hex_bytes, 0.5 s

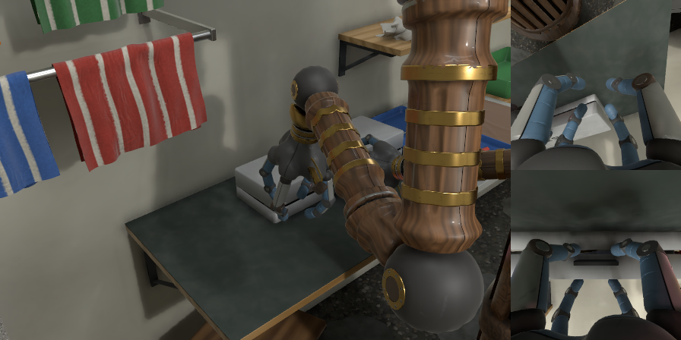R 217 684 1129, -56 40 73, -73 -65 -20, 85, tips 0 -52 179, 51 0 179, -1 52 179, -52 1 179. L 54 602 855, -13 98 17, -54 7 -84, 59, tips 0 40 179, 40 0 179, 0 -39 179, -40 0 178. Base. Camera 1541, -2 52 86, 100 5 0

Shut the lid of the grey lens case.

7C181C7BAA189EF80891A80080080080080080080080080080D8077FA8028007FF800800800B1C800800800800800800800800800800800800800800800
